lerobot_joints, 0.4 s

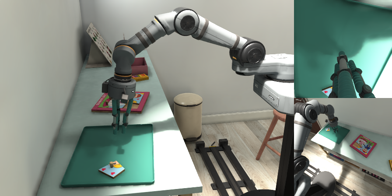R joints 3 -10 55 67 -15 58 33, 729 56 64, 15 3 -99, -66 -74 -12, 23. Torso joints 715. Base. Camera 689 1094 614, -7 -92 -38, -99 9 -5
{"j1.pos": 3.0, "j2.pos": -9.9, "j3.pos": 54.7, "j4.pos": 67.2, "j5.pos": -14.5, "j6.pos": 57.5, "j7.pos": 32.8, "grip.pos": 18, "t1.pos": 715.0, "forward.pos": 0.0, "left.pos": 0.0, "turn_left.pos": 0.0}

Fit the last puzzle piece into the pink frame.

{"j1.pos": -6.4, "j2.pos": -7.9, "j3.pos": 60.7, "j4.pos": 54.7, "j5.pos": -16.8, "j6.pos": 63.1, "j7.pos": 51.7, "grip.pos": 18, "t1.pos": 715.0, "forward.pos": 0.0, "left.pos": 0.0, "turn_left.pos": 0.0}
